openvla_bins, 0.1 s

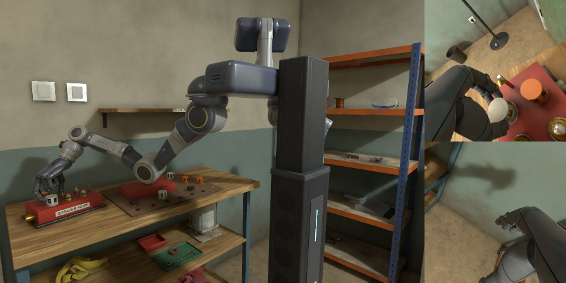R 531 94 1469, 0 99 13, -67 -10 74, 96, tips 15 -12 123, 21 106 124, 4 106 125, -13 107 122, -28 104 102. L -578 196 884, 0 99 13, 61 -10 78, 30, tips 14 -22 124, 23 -68 125, 6 -67 124, -10 -43 56, -22 -42 51. Base. Camera 398, 0 -99 -13

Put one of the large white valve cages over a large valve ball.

128 128 128 128 128 128 255 128 128 128 128 128 128 128 128 128 128 128 128 128 128 128 128 128 128 128 128 128 41 128 129 129 128 127 128 128 126 129 128 128 128 128 128 128 128 128 128
